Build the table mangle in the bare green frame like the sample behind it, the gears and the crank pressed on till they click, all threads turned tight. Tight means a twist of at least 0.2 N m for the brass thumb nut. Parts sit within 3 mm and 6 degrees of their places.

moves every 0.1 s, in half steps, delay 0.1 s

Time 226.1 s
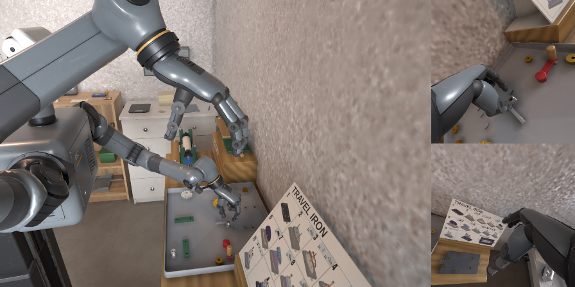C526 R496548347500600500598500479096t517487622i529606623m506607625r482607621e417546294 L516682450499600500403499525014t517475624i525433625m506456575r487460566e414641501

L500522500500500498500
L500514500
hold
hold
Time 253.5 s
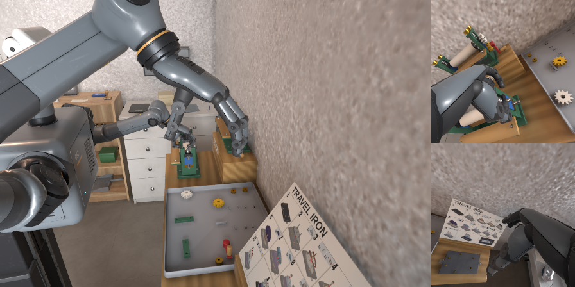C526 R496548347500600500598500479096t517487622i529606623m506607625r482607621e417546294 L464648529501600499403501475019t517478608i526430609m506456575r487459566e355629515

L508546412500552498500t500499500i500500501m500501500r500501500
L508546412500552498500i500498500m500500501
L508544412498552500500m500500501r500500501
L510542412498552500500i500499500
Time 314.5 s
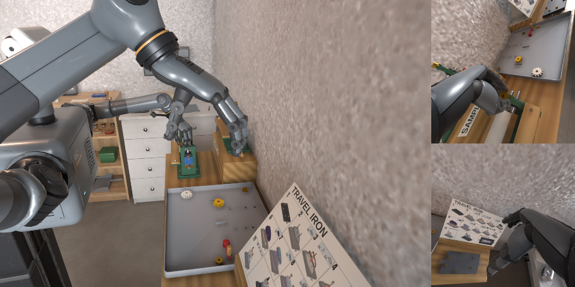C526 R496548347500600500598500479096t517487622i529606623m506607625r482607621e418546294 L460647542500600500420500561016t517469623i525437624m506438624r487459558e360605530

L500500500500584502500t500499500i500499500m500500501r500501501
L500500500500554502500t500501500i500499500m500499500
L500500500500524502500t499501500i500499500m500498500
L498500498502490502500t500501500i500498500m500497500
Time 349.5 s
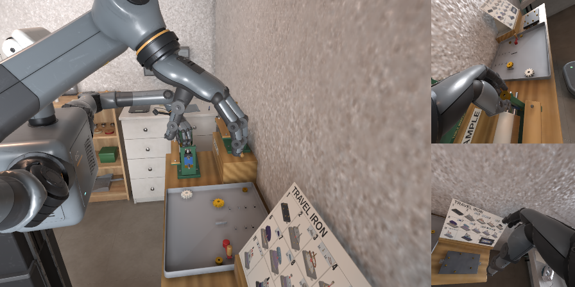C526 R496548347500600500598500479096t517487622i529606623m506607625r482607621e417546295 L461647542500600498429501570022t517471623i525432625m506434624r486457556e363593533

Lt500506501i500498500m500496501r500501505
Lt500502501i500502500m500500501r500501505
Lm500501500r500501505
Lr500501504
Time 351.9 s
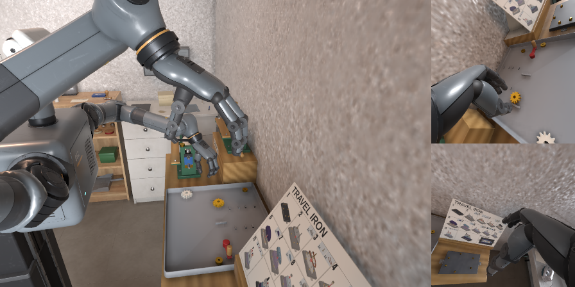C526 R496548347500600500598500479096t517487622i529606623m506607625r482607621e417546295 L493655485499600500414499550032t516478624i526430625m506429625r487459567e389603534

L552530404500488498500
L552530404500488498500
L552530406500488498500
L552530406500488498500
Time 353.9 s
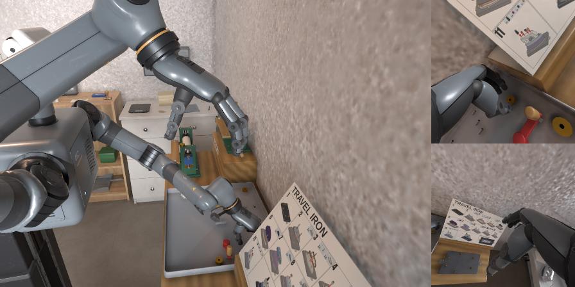C526 R496548347500600500598500479096t517487622i529606623m506607625r482607621e417546295 L530682417500600500403500524032t516478624i526430625m506429625r487459567e438633482

hold
L500508500
L500518500
L500528500
L502532500
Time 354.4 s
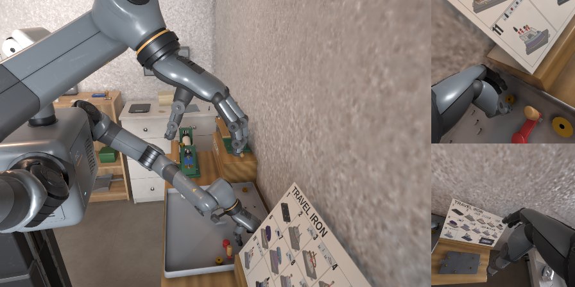C526 R496548347500600500598500479096t517487622i529606623m506607625r482607621e417546295 L530684417500600500403500524032t516478624i526430625m506429625r487459567e437633481

L500530500
L500522500
hold
L500502500
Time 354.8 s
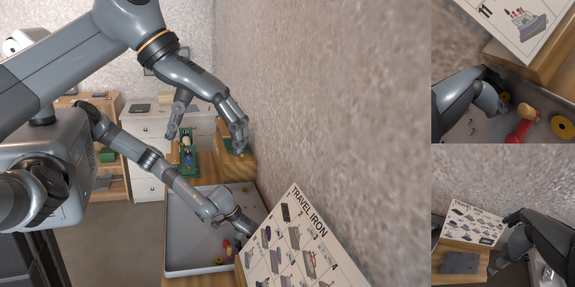C526 R496548347500600500598500479096t517487622i529606623m506607625r482607621e417546295 L531690417500600500403500524032t516478624i526430625m506429625r487459567e437635480

hold
Lt500494500i499505500m500506500
Lt500489500i499510500m500511500
Lt501495499i500502499m500502499r500500499
Lt501490498i500504499m500504499r500500497
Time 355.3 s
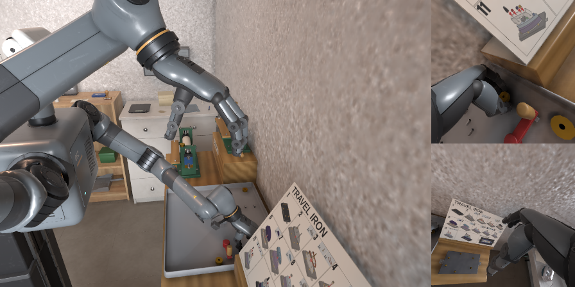C526 R496548347500600500598500479096t517487622i529606623m506607625r482607621e417546295 L531690417500600500403500524023t516474624i525434625m506434625r487459567e437635479

Lt502486496i500505498m500505497
Li499507499r500500497
Lt501489497r500500497
Li499507498r500500497
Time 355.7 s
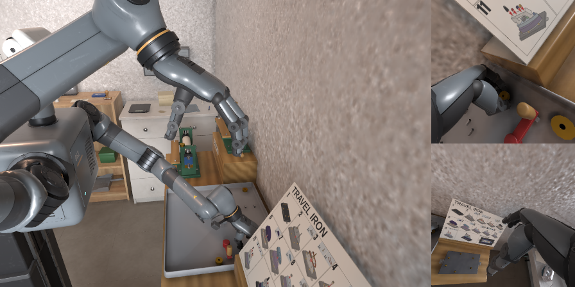C526 R496548347500600500598500479096t517487622i529606623m506607625r482607621e417546295 L531691417500600500403500524018t517470623i525435624m506436624r487459564e437635479

Lr500500497
Lr500500497
hold
L500492500r500499497
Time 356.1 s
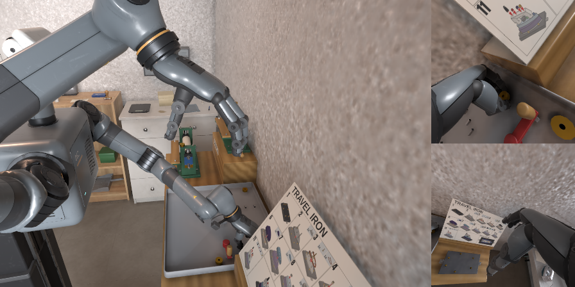C526 R496548347500600500598500479096t517487622i529606623m506607625r482607621e417546295 L531690417500600500403500524018t517470623i525436624m506436624r487459560e437635479

L500478500
L496462510500498500500
L487450527500492500500r500499499
L476450553500482500500
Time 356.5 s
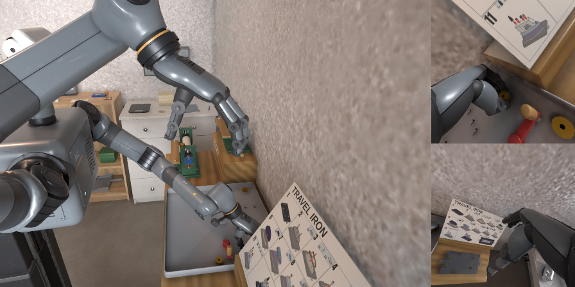C526 R496548347500600500598500479096t517487622i529606623m506607625r482607621e417546295 L530686417500600500403500524018t517470623i525436624m506436624r487458557e437634481

L464458578500474500500e465504561
L458464594500470500500
L457466600500468502500
L458466598502468502500
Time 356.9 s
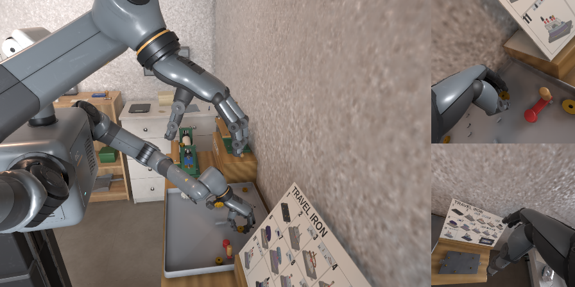C526 R496548347500600500598500479096t517487622i529606623m506607625r482607621e417546295 L524677432501600500400501507018t517470623i525436624m506436624r486458557e429635493

L458466598502468502500
L456466596500468502500
L456466598500468500500e450494550
L455466600502468500500e452490546
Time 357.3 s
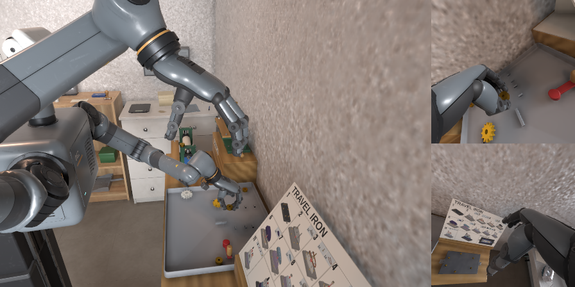C526 R496548347500600500598500479096t517487622i529606623m506607625r482607621e417546295 L515669453500600499401500483018t517470623i525436624m506436624r486458557e418636504

L457466600502468502500e452488540
L458466598500468502500e452488536
L458466598500468502500e450488534
L456466598502466502500e451486532
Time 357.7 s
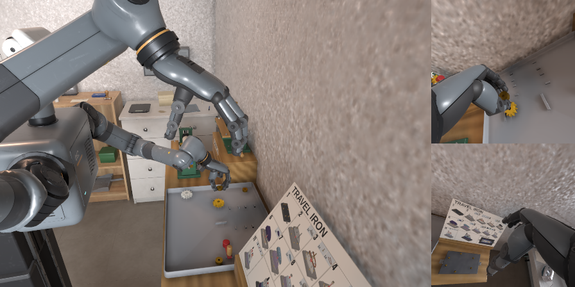C526 R496548347500600500598500479096t517487622i529606623m506607625r482607621e417546295 L505662474500600499408500460018t517470623i525436624m506436624r486458557e407634513

L456466598502466500500e453484528
L458466598502468500500e453484526
L458466598500468502500e457482524
L458466598500468502500
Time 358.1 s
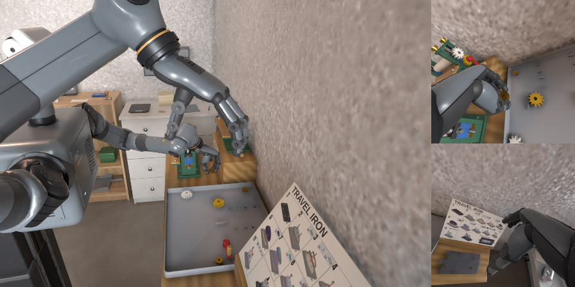C526 R496548347500600500598500479096t517487622i529606623m506607625r482607621e417546295 L496654495501600500420500440018t517470623i525436624m506436624r486458557e397631519

L458466598502468500500
L458466596502468500500
L458466596500468502500
L458464596500468502500
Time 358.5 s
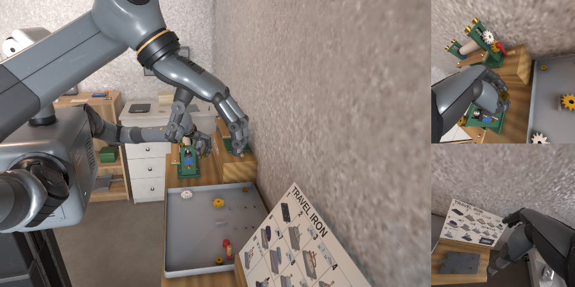C526 R496548347500600500598500479096t517487622i529606623m506607625r482607621e417546295 L487647516501600500437500422018t517470623i525436624m506436624r486458557e388628523

L458466596502468500500e473480513
L462474588502470500500
L467486573500476500500
L478504549500484500500
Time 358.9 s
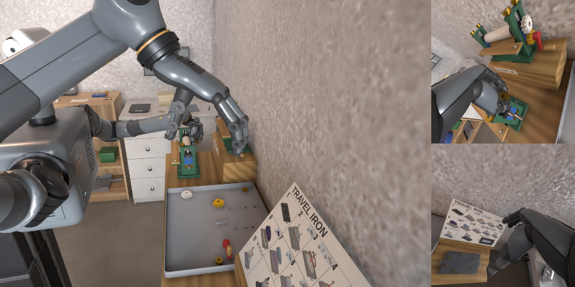C526 R496548347500600500598500479096t517487622i529606623m506607625r482607621e417546295 L478640537500600500457500410018t517470623i525436624m506436624r486458557e382624525

L489518526502492500500
L496522508t500489497m500505499
L500512500
hold
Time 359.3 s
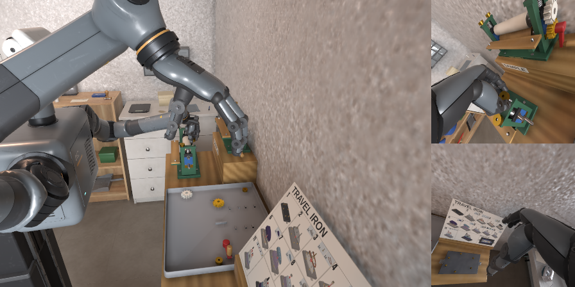C526 R496548347500600500598500479096t517487622i529606623m506607625r482607621e417546295 L474643544500600500464500407018t516470623i525436624m506436624r486458557e379625525

hold
L500500500
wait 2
L500502498
L500508498500500502500
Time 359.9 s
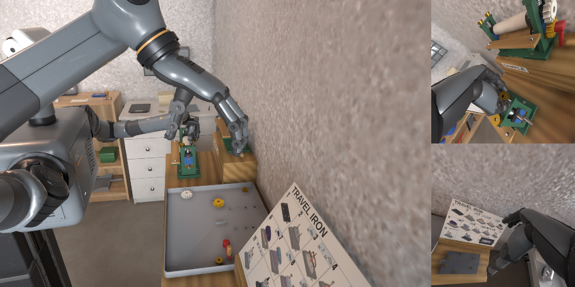C526 R496548347500600500598500479096t517487622i529606623m506607625r482607621e417546295 L475643544500600500464500407018t515470623i525436624m506435625r486458557e379625525

L500510498
L500510498
L498512500
L498512500t503489497
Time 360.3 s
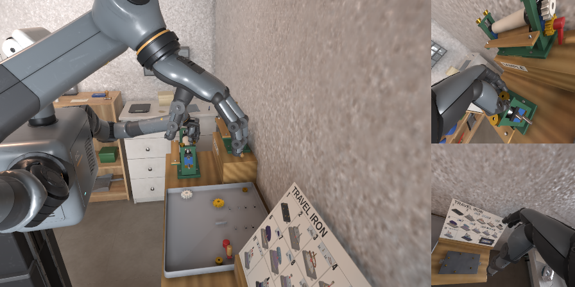C526 R496548347500600500598500479096t517487622i529606623m506607625r482607621e417546295 L475645543499600500464500407018t515470623i525436624m506435625r486458557e379625524

L500512500
L500510500
L500500500
hold
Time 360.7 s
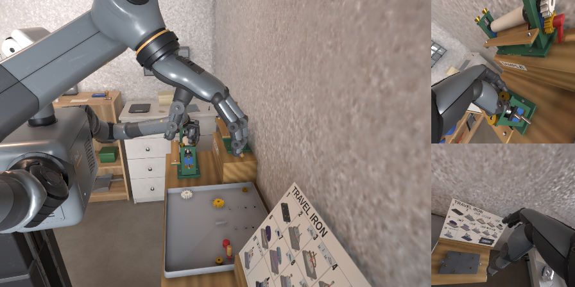C526 R496548347500600500598500479096t517487622i529606623m506607625r482607621e417546295 L474647543500600500464500407018t516470623i525436624m506436624r486458557e378626524

hold
hold
hold
hold
L500500502498526500500
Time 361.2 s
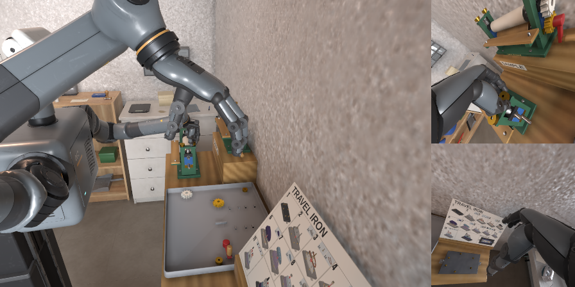C526 R496548347500600500598500479096t517487622i529606623m506607625r482607621e417546295 L474646543500600500464500407018t516470623i525436624m506436624r486458557e378626524

L498502502498556500500t503481494i499509497m500509496
L498502502498586500500t504471489i499514495m500512494
L498502502498604500500
L498502502500612498500t503471488i499515495m500512495
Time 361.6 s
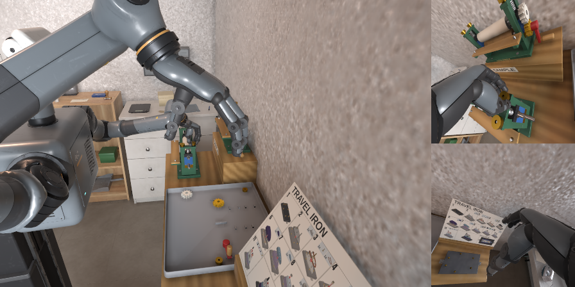C526 R496548347500600500598500479096t517487622i529606623m506607625r482607621e417546295 L474647543499600499432498427017t517470623i525436624m506437624r486458557e370623524

L500502502500614498500
L500502502498616498500
L500502502498616500500e535478520
L500502502498616500500
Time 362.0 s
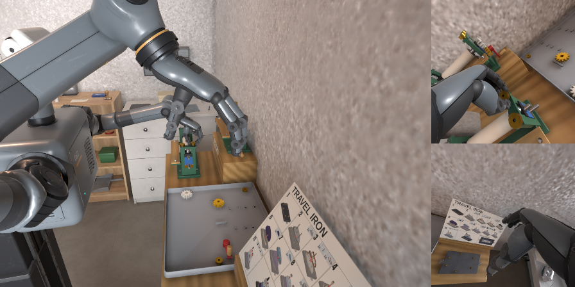C526 R496548347500600500598500479096t517487622i529606623m506607625r482607621e417546295 L474647544499600500400499502016t516469623i525436624m506437624r486458557e365616527

L502502502498616500500
L502500500498616500500
L500500500498612500500t502479492i499512496m500509496
L500500500500596500500t501493498i500504499m500503499
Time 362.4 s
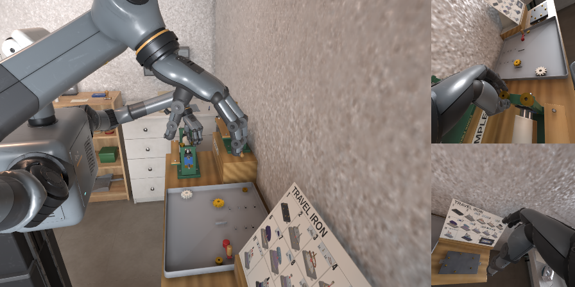C526 R496548347500600500598500479096t517487622i529606623m506607625r482607621e417546295 L474647544500600500435500576016t516469623i525436624m506437624r486458557e381613531

L500500498500574500500t500501500i500499500m500499500e568474503
L500500498500542500500t500501500i500499500
L500500500500510502500t500501500i500498500m500497500
L498500500500474502500t500501500i500498500m500497500
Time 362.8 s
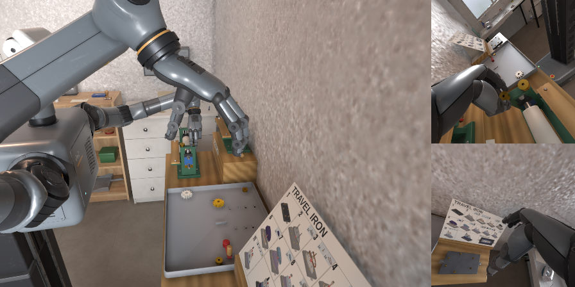C526 R496548347500600500598500479096t517487622i529606623m506607625r482607621e417546295 L474647544500600499485501599020t517472623i525435624m506436624r486458557e395608532

L498500500500444500500t500503500i500496500m500496500e442496507
L498500498500416500500i500498500e416508502
L498500498502396500500
L498498498500386500500t500502500r500501504
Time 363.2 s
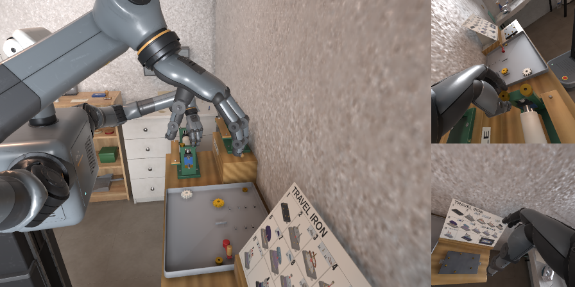C526 R496548347500600500598500479096t517487622i529606623m506607625r482607621e417546295 L474647544499600499450500587026t516474623i525431624m506432624r486458557e385609532

L500498500500386500500t500501500i500499500m500499500r500501505e405502486
L502498498500390500500r500500506
L502498498502392498500m500499500r500501506
L502500498502394498500m500499500e468508489
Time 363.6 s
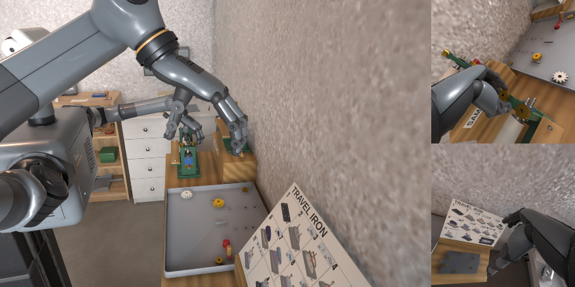C526 R496548347500600500598500479096t517487622i529606623m506607625r482607621e417546295 L474647544498600499402499521028t516476623i526431624m506431624r487459561e366609530

L502500498500396498500m500499500r500501503
L504500500500394500500m500500501
L504498500502388500500m500499501r500500501
L504498502502398500500t500496500i500504500m500504500
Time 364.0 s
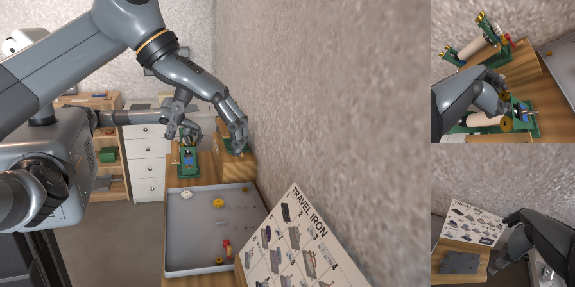C526 R496548347500600500598500479096t517487622i529606623m506607625r482607621e417546295 L474647544499600498416498446029t516476623i526431624m506430624r487460566e364612528

L502498500502416500500m500505500
L500498500502446500500m500505500
L500498500502476502500t500497500i500504500m500505500
Lt500502500i500504500m500505500
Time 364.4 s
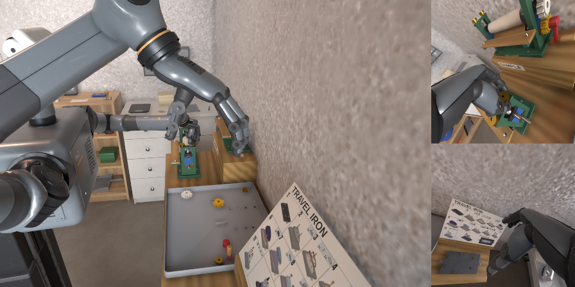C526 R496548347500600500598500479096t517487622i529606623m506607625r482607621e417546295 L475647543501600499462499408022t516473623i525434624m506434625r487460566e375616529

Li500504500m500501500
L500500500500502500500t501499500i500499500m500501499
L500502500500518500500t502486497i500505498m500507497r500500499
L498500500500544500500t503475493i499510497m500512495r500500497
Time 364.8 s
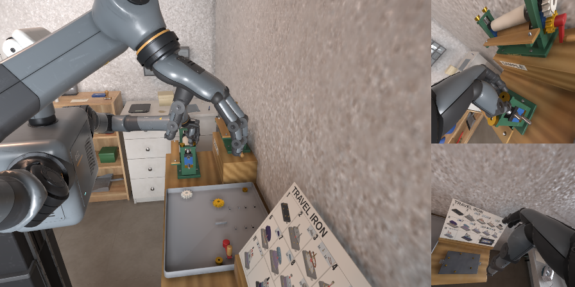C526 R496548347500600500598500479096t517487622i529606623m506607625r482607621e417546295 L475647544500600499464499407021t516474623i525437625m506436625r487460566e376616529

L496500500500574500500t502474491i499512496m500512495
L496500500500598500500t501478493i499510497r500500497
L496500502500608500500t501477491i499511496m500512494r500500497
L498500502498608498500t502474490i499513496m500514494
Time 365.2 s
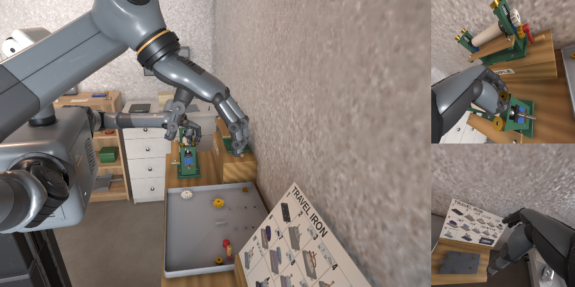C526 R496548347500600500598500479096t517487622i529606623m506607625r482607621e417546295 L474647543499600499424499435016t518470623i525438624m506437624r487459563e366613529

L498500502498604498500t502473489i499513495m500515493r500500497
L498500504500604498500r500500497
L500500504500606500500e542496512
L500500504498610500500r500499497
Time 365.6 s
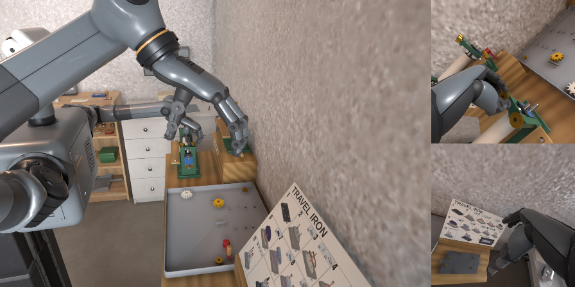C526 R496548347500600500598500479096t517487622i529606623m506607625r482607621e417546295 L474647543499600500400499508016t518469623i525438624m506437624r487459560e363607530

L500500504498614500500
L500500504498616500500
L502500504498610500500t501482494i499509497m500510496
L502498502498592500500t500496499i500502499m500503499r500500501
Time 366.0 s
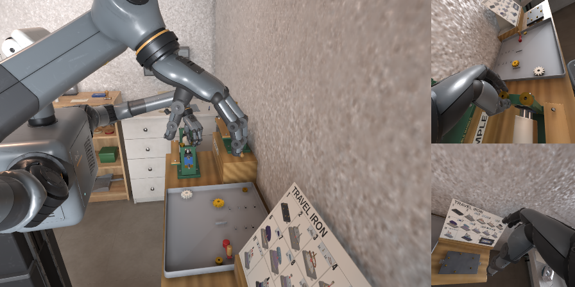C526 R496548347500600500598500479096t517487622i529606623m506607625r482607621e417546295 L474647543500600500439500579016t518469623i525438624m506437624r487458557e381608532

L502498502500568500500t500501500i500499500m500499500
L502498500500536500500t500501500i500499500m500499500
L500500500500504500500t499501500i500499500m500498500
L500500500500470502500t499502500i500498500m500498500
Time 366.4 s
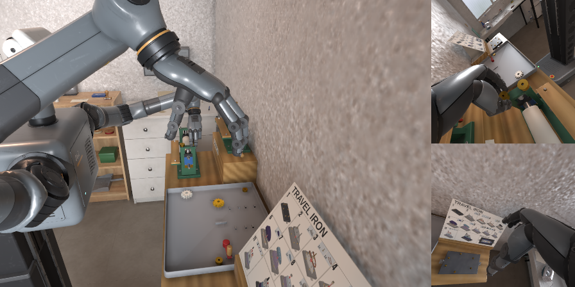C526 R496548347500600500598500479096t517487622i529606623m506607625r482607621e417546295 L474647544500600499484501599020t519472623i525435624m506436624r487458558e395607532

L498500500502440502500t499503500i500496500m500496500
L498500498502412500500t500504500
L498500498500392500500t500503500i500498500r500501502
L498498498500386500500m500499500r500501505
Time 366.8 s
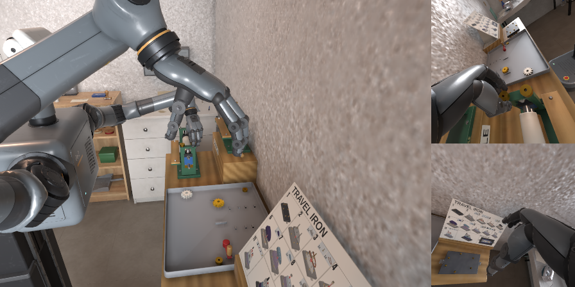C526 R496548347500600500598500479096t517487622i529606623m506607625r482607621e417546295 L474647544499600500447500585026t518475623i525432624m506432624r487458558e384608533

L500498498500388500500t499500500m500499500r500501506
L502498498500392498500i500499500r500500506
L502500498500398498500r500500504e450498488
L502500498502398498500e479536483
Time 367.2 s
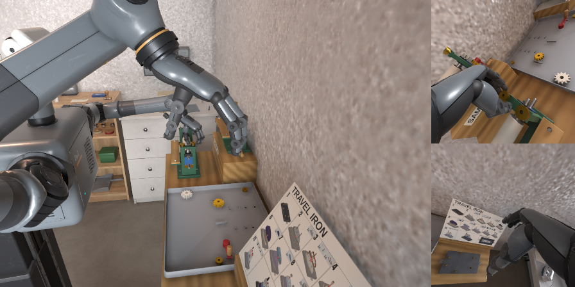C526 R496548347500600500598500479096t517487622i529606623m506607625r482607621e417546295 L474647544499600499402499518029t517476623i526431624m506431625r487460564e365604531

L502500500502392500500
L504500500502388500500r500500501e528538495
L504500500502388500500t500499500m500502500
L504498500502400498500t500496500i500504500m500505500
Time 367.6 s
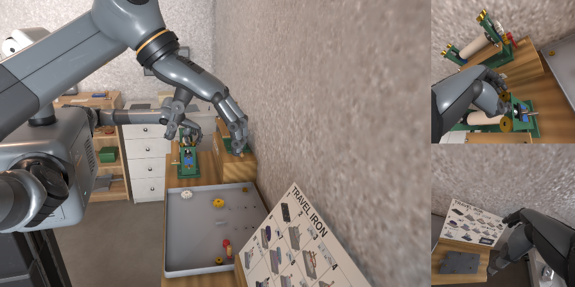C526 R496548347500600500598500479096t517487622i529606623m506607625r482607621e417546295 L474647544499600499418499443029t517476623i526431624m506431625r487460566e364611529

L502498502502420500500
L500500502502452502500t500496500m500505500
L500500500502482502500t500497500i500504500m500505500
L498500500t500501500m500505500
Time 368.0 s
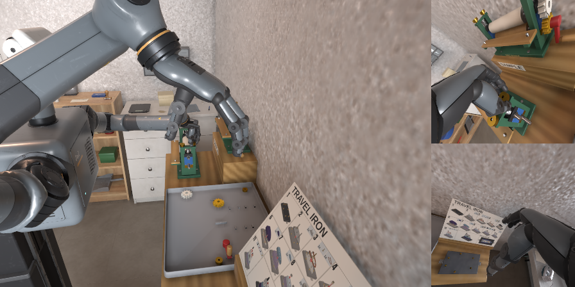C526 R496548347500600500598500479096t517487622i529606623m506607625r482607621e417546295 L475647544500600500463500407022t517473623i525434624m506435625r487460567e375616529

Li500504500m500500499
L498500500500502500500i500504500m500500499
L500502498500522500500t500497500i500501500m500503499
L498502498498550500500t501486497i500505498m500509497r500500498
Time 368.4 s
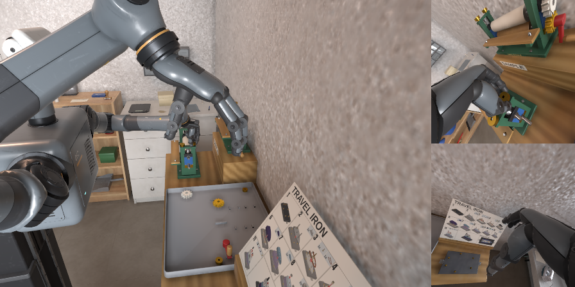C526 R496548347500600500598500479096t517487622i529606623m506607625r482607621e417546295 L475647544500600500463500407021t517474623i525437625m506436625r487460567e376616529

L496502498498578500500t502480494i499507497m500511496r500500497
L496500500500600500500t502479493i499510496m500512495
L496500500500608500500t501478492i499511496m500513494r500500497
L496498502500608498500t501476491i499513496m500515494r500500497
